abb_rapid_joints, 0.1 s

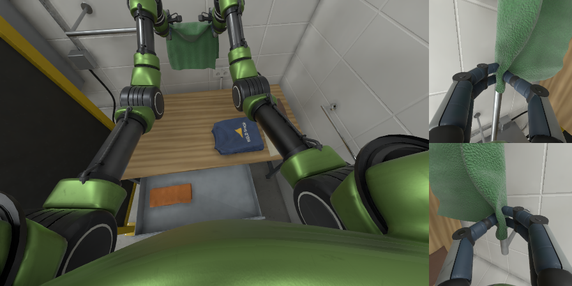R joints -7 69 59 4 -106 3, 899 -110 1415, 87 14 -47, 48 -1 88, 3, tips 0 -9 143, 12 10 145, -12 12 145. L joints -9 70 58 3 -105 4, 900 89 1418, 87 -14 -47, -48 0 -88, 2, tips 0 9 143, 12 -10 146, -12 -10 145. Torso joints 763. Base. Head -8 62. Camera 102 -9 1749, 46 -6 -89, -14 -99 0
T_ROB_R: MoveAbsJ [-7.0,68.8,59.3,3.7,-106.1,2.8], vmax, fine, tool0;
T_ROB_R: g_MoveTo 2.9;
T_ROB_R: Set_thumb [0.0,-9.1,143.1];
T_ROB_R: Set_index [11.5,9.9,145.4];
T_ROB_R: Set_middle [-11.5,11.8,145.4];
T_ROB_L: MoveAbsJ [-8.8,69.9,57.6,3.0,-105.4,3.7], vmax, fine, tool0;
T_ROB_L: g_MoveTo 2.1;
T_ROB_L: Set_thumb [0.0,9.2,142.9];
T_ROB_L: Set_index [11.5,-9.9,145.5];
T_ROB_L: Set_middle [-11.5,-10.2,145.2];
Set_torso [762.7];
Set_base [0.0,0.0,0.0];
Set_head [-7.9,62.0];

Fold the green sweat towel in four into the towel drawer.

T_ROB_R: MoveAbsJ [-7.4,64.0,69.2,2.2,-104.8,2.6], vmax, fine, tool0;
T_ROB_R: g_MoveTo 0.2;
T_ROB_R: Set_thumb [0.0,0.8,139.1];
T_ROB_R: Set_index [11.5,-0.1,141.4];
T_ROB_R: Set_middle [-11.5,3.0,142.4];
T_ROB_L: MoveAbsJ [-9.1,64.8,67.7,1.6,-104.1,3.6], vmax, fine, tool0;
T_ROB_L: g_MoveTo 0.2;
T_ROB_L: Set_thumb [0.0,-0.8,138.9];
T_ROB_L: Set_index [11.5,0.1,141.5];
T_ROB_L: Set_middle [-11.5,-1.2,142.2];
Set_base [0.1,0.0,0.0];
